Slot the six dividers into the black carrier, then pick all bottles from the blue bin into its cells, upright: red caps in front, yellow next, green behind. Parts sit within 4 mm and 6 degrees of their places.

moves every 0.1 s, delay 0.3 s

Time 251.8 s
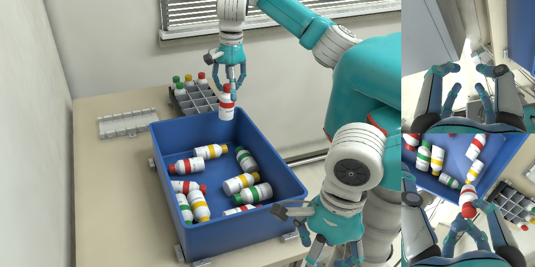C537 R514612452500600499498501600071t500398603i520500627m500483579r482500626e537564518 L547625328501600501428501570043t500528623i528500623m500472623r472500623e611558299

R489500560500511500500
R489500560501511500500e529515520
R489500560501511500500
R489500559500510500500
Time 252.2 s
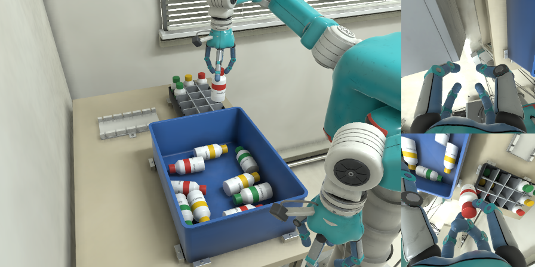C537 R509612478500600499514501599071t500398603i520500627m500483579r482500626e552570533 L547625328501600501428501570043t500528623i528500623m500472623r472500623e611558299

R489500559501511500500
R489502556501510500500
R490504551500509500500
R492507542500508501500
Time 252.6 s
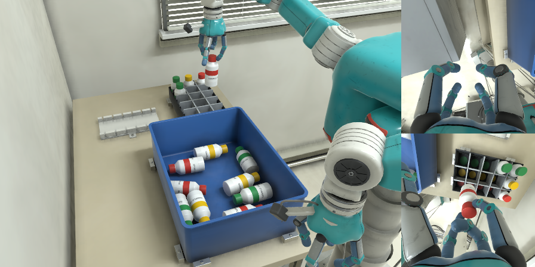C537 R504613504501600499530500595071t500398603i520500627m500483579r482500626e564575540 L547625328501600500428501570043t500528623i528500623m500472623r472500623e611558299

R494510532501506501500e506506503
R497510520501504500500e503506502
R498508511e502502501
R500506505
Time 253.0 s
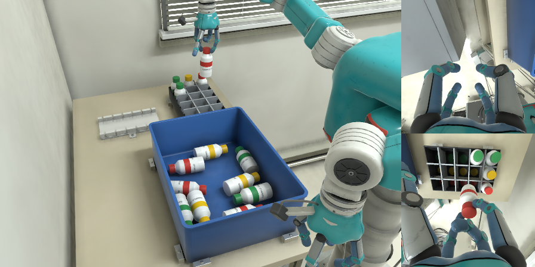C537 R501616524500600499542500591071t500398603i520500627m500483579r482500626e569576542 L547625328501600500428501570043t500528623i528500623m500472623r472500623e611558299

R501503501
R501501500
hold
hold
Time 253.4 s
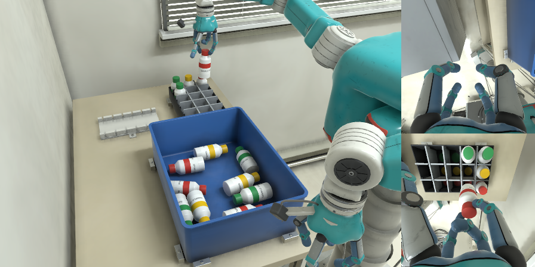C537 R500620529501600500544500590071t500398603i520500627m500483579r482500626e570577542 L547625328501600500428501570043t500528623i528500623m500472623r472500623e611558299

hold
R501506500
R502515501
R503518501
